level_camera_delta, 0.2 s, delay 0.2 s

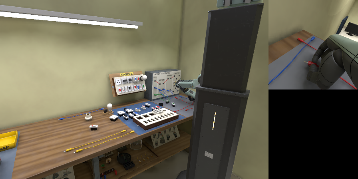R 639 531 1461, 31 91 29, 77 -5 -64, 0, tips 23 42 128, 25 66 130, 8 53 77, -13 50 69. Base. Camera 551, 0 26 96, 100 0 0

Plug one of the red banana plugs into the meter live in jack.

R430417535500457493501t500505498i500495497m500502499r500502498 B500500500
